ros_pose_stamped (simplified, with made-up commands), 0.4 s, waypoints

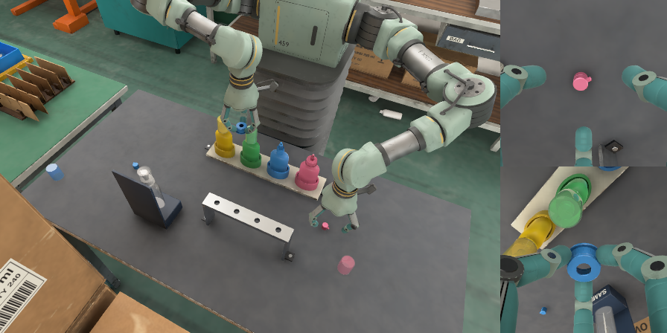R 429 -31 215, 0 -1 -100, 96 28 0, 27, tips 0 -21 147, 19 11 147, -19 11 147. L 506 292 59, -1 0 -100, 29 96 -1, 77, tips 0 47 147, 40 -23 147, -40 -23 147. Base. Camera 1012 274 861, -56 -26 -79, -44 90 1
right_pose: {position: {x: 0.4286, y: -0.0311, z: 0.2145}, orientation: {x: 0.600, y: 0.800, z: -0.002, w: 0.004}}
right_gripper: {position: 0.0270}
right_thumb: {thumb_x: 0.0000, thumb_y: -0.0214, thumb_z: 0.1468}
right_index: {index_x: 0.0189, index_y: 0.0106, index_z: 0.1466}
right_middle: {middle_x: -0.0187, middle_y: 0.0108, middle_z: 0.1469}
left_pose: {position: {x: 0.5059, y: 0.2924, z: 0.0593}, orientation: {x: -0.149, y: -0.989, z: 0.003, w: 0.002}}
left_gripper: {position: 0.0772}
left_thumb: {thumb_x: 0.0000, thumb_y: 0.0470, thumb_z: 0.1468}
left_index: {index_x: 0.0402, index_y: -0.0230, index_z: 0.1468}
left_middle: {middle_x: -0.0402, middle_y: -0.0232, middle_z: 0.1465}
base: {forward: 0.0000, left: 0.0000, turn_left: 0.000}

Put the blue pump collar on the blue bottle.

right_pose: {position: {x: 0.3874, y: 0.0669, z: 0.2256}, orientation: {x: 0.331, y: 0.944, z: -0.005, w: 0.002}}
right_gripper: {position: 0.0127}
right_thumb: {thumb_x: 0.0000, thumb_y: -0.0199, thumb_z: 0.1456}
right_index: {index_x: 0.0158, index_y: 0.0090, index_z: 0.1453}
right_middle: {middle_x: -0.0150, middle_y: 0.0090, middle_z: 0.1447}
left_pose: {position: {x: 0.5058, y: 0.2923, z: 0.0595}, orientation: {x: -0.150, y: -0.989, z: 0.003, w: 0.002}}
left_gripper: {position: 0.0770}
left_thumb: {thumb_x: 0.0000, thumb_y: 0.0466, thumb_z: 0.1469}
left_index: {index_x: 0.0404, index_y: -0.0232, index_z: 0.1473}
left_middle: {middle_x: -0.0405, middle_y: -0.0230, middle_z: 0.1470}
base: {forward: 0.0000, left: 0.0003, turn_left: 0.001}
